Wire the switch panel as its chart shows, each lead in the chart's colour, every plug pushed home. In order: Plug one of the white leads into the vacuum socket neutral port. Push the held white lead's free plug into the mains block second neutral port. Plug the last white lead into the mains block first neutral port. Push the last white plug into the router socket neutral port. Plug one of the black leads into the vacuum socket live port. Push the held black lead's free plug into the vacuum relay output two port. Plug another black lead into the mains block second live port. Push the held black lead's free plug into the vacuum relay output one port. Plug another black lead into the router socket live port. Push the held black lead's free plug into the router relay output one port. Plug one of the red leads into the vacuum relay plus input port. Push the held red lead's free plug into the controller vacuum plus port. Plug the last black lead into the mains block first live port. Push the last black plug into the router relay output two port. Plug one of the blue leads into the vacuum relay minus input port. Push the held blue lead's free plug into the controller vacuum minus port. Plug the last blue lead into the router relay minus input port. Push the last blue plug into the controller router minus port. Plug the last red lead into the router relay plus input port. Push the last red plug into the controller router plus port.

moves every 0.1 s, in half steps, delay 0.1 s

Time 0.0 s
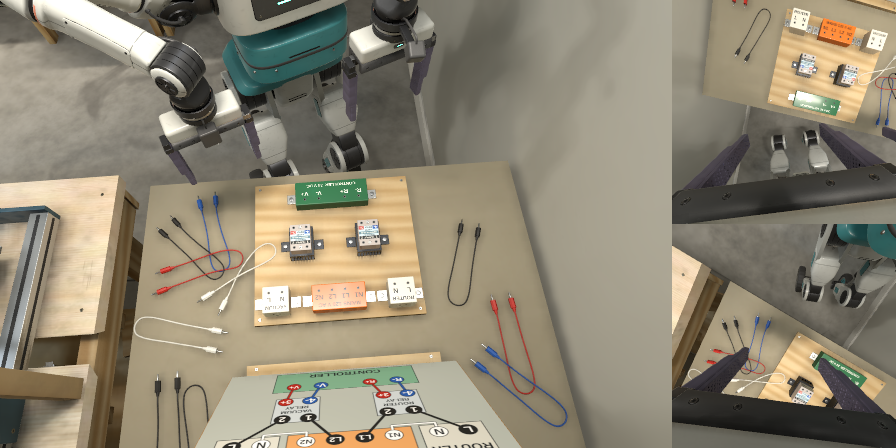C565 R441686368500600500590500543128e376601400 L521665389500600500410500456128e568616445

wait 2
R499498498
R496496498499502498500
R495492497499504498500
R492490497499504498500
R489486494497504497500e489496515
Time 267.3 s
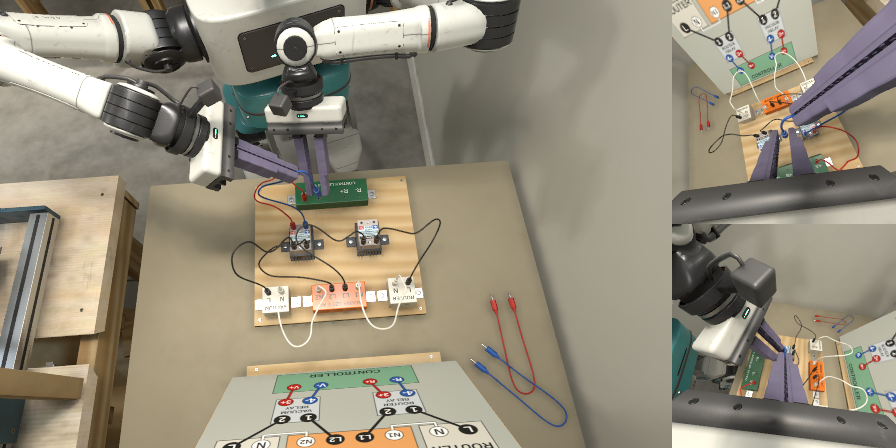C565 R480659346571571505507500400002e364606374 L490678346509587451402516511011e557620393

L500500500500500500500
hold
hold
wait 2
R498510510494494500500 L499506514498500504500
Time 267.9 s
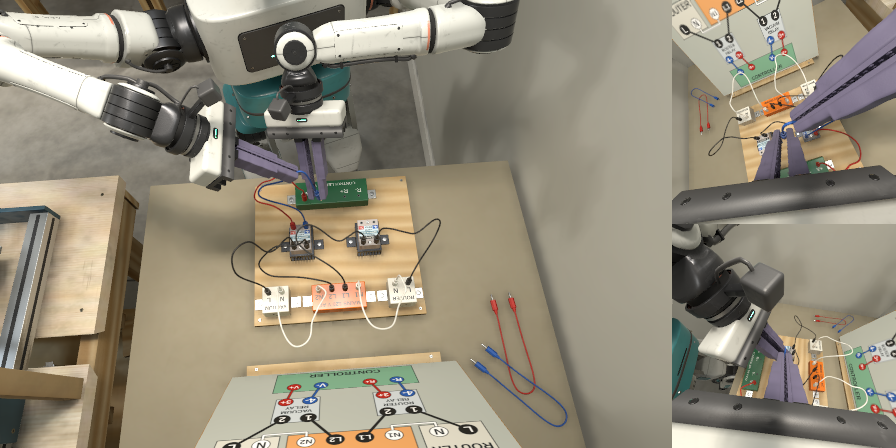C565 R480659347571571505507500400002e364606374 L490678346509587451402516511011e557620393

R497520521489488499500 L496512530498502507500
R496530532483484499500 L494518545496502511500
R496538541480482499500 L492524555496502514500
R497550545480480499500 L494534561496504514500
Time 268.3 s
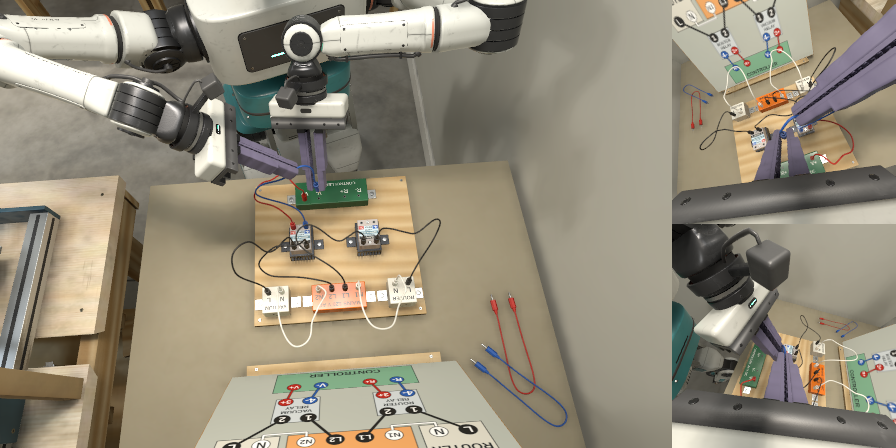C565 R479665353571570505518488402002e361609375 L488682355502586448401509512011e562623394

R495560544479478500500 L493542559496504514500
R495570531476478500500 L495552549496502511500
R496578517476476500500 L495560536499502508500
R497582503479478500500 L497566521
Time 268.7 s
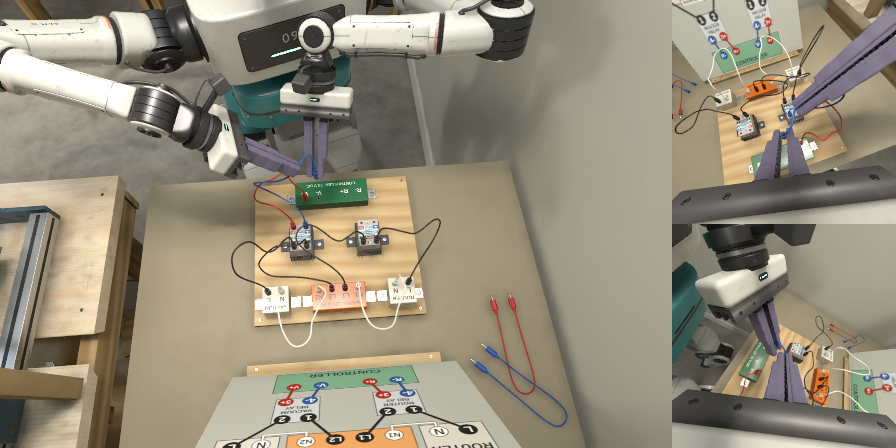C565 R479680360571571505534471410002e360612373 L487693366493584446401501514011e566629394

R499584493480480499500 L499570508501500502500
R499580487480482499500 L500566503
R499572487484484500500 L498560501
R499556490489488502500 L500548500
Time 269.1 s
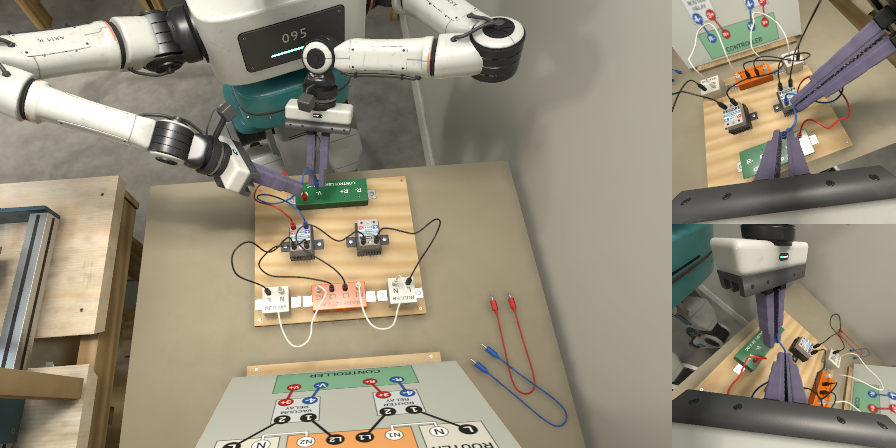C565 R479697358571570505546460421002e365616365 L487707367493584446401500514011e565637391

R499540493493494501500 L500534500
R499528498 L501526502
R499520498 L500520500
R500512500500500500500 L500512500
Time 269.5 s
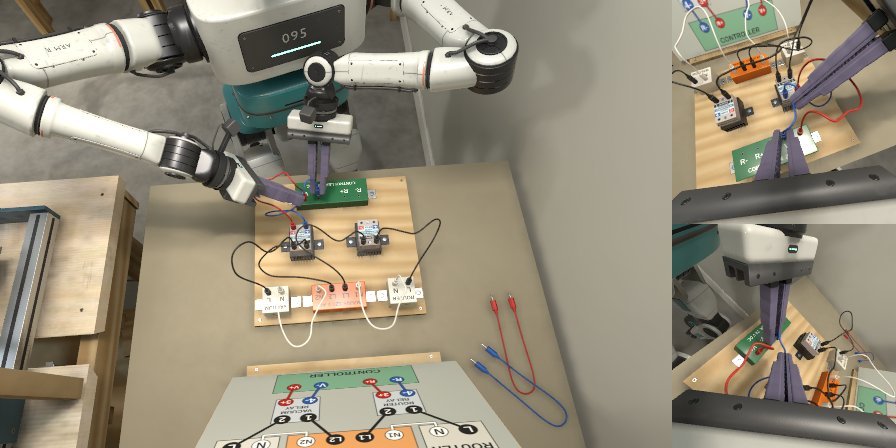C565 R478704357571571505548457424002e367616362 L487713367493584446401500514011e564641390

hold
hold
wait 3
L500502500
L500506497501500502500
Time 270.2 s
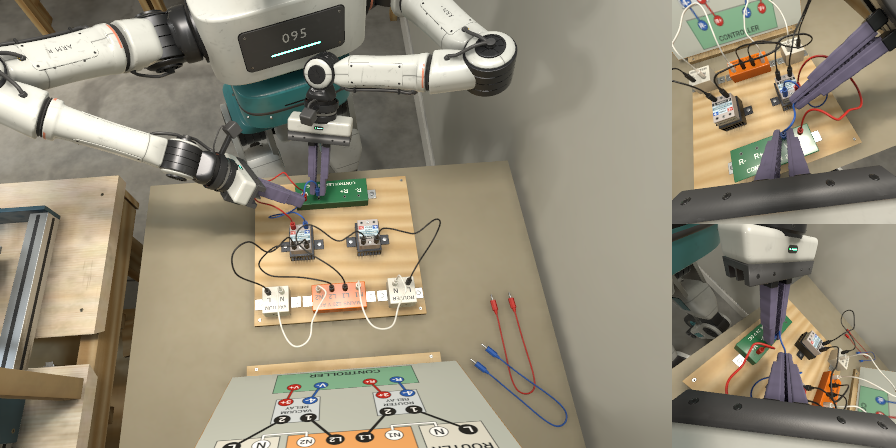C565 R478705357571571505548457424002e368616361 L487714367493584446401500514011e564642390

L500510497
L502512499
L500512500
L500514500
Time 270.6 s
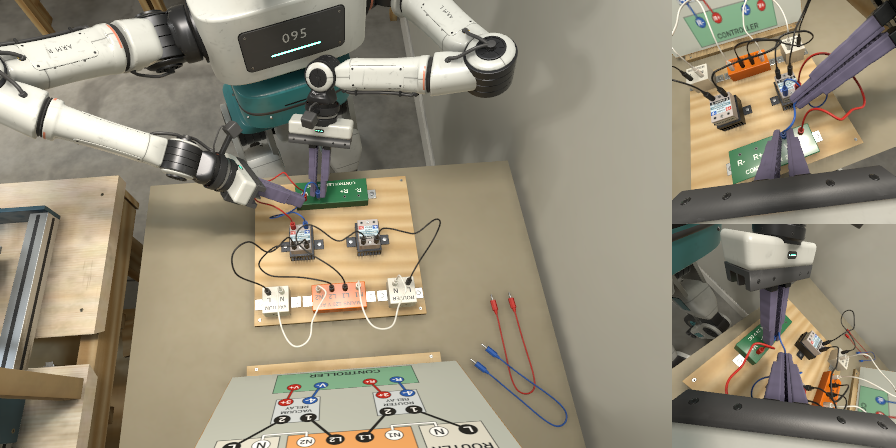C565 R478705357571571505548457424002e368616361 L487716367492584447401499514011e565643390

L500516500
L500516500
L500514500
L499518498
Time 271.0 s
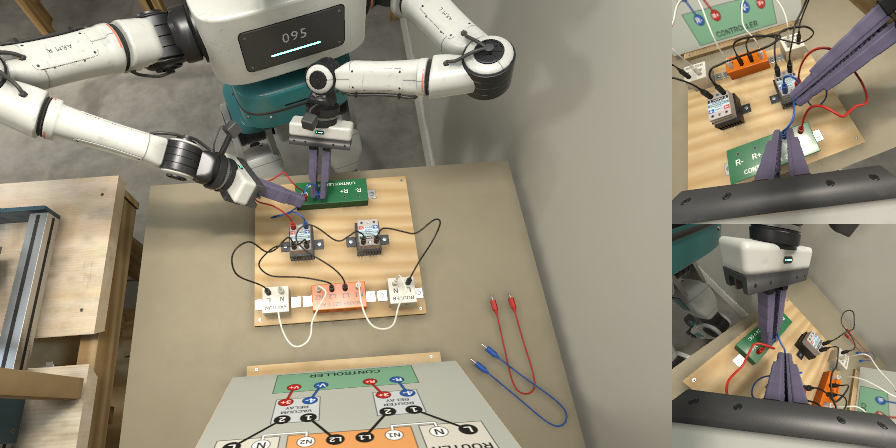C565 R478705357570571505548457424002e368616361 L487718367492584446401499514011e564644390

L499522498
L499524498
L500518500
L500502497500500500500
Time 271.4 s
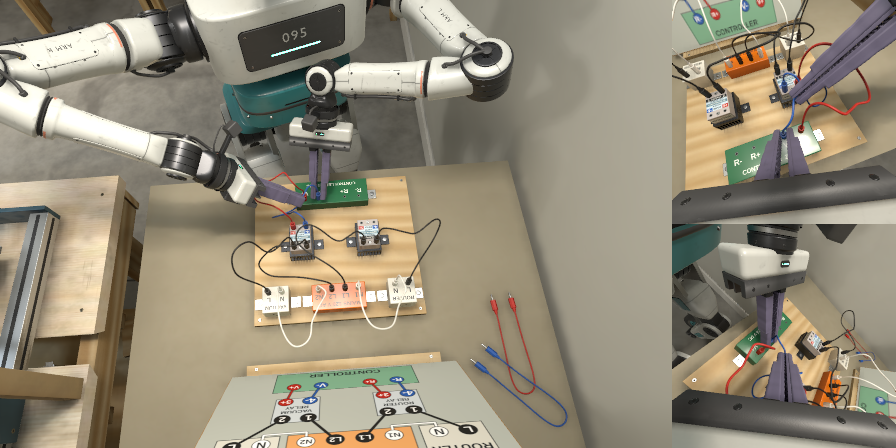C565 R478705357570571505548457424002e368616361 L487719367492584446401500514011e564645390

L499502498503500500500
hold
hold
hold
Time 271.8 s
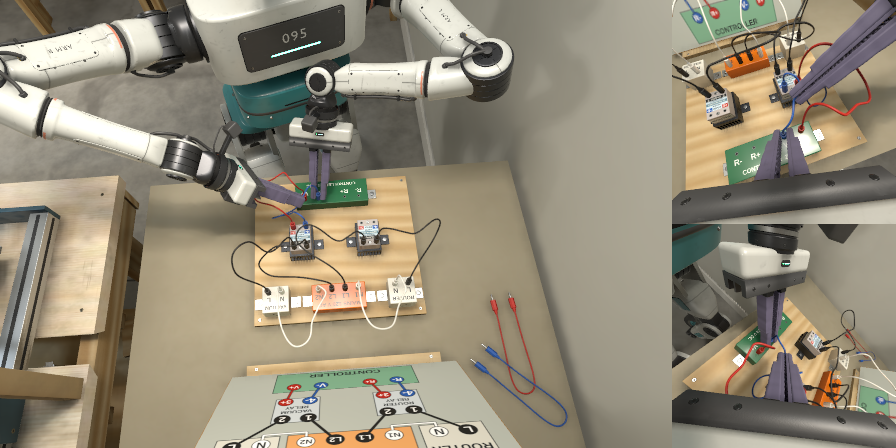C565 R478705357570571505548457424002e368616361 L487719367492584447401500514011e564645390

hold
R500500500500500500513 L500502500500500500510
L500500500500500500508
L500498500
hold
